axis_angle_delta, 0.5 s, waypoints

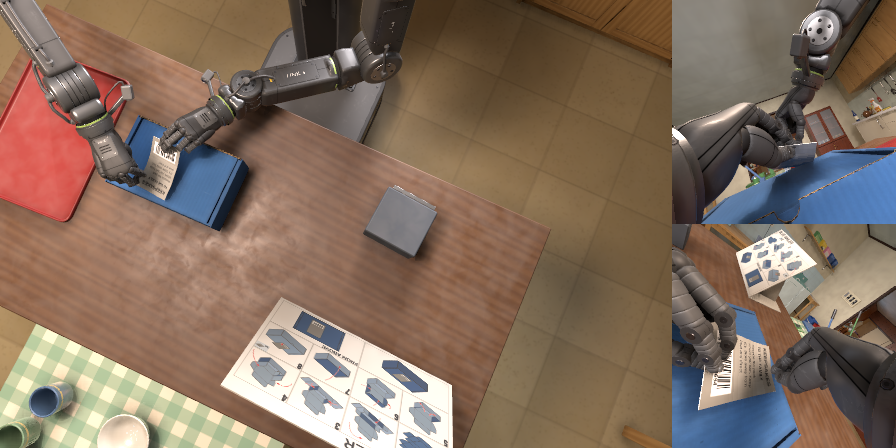R 569 -112 123, 15 15 -98, 68 70 21, 0, tips 11 37 102, 20 40 105, 4 42 105, -8 35 51, -18 33 46. L 490 -89 121, 76 -49 -43, -50 0 -87, 0, tips 13 -35 104, 20 -42 105, 5 -46 105, -8 -36 47, -18 -35 43. Base. Camera 607 341 1047, -12 -5 -99, -41 91 1

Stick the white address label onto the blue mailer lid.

right position: 0.0 0.0 0.0; rotation: 0.99 0.02 -0.15 0.2; thumb: -0.1 0.2 -0.1; index: 0.1 0.1 0.0; middle: 0.0 -0.1 -0.1; ring: 0.0 -0.1 0.0; little: 0.0 0.1 0.0
left position: -0.6 0.0 -1.8; rotation: -0.48 -0.03 -0.88 0.5; gripper: 0.0; thumb: 0.3 -0.6 -0.2; index: -0.2 0.6 -0.2; middle: -0.1 0.3 -0.1; ring: 0.1 0.1 0.1; little: 0.0 0.0 0.0
base: 0.0 0.0 0.0
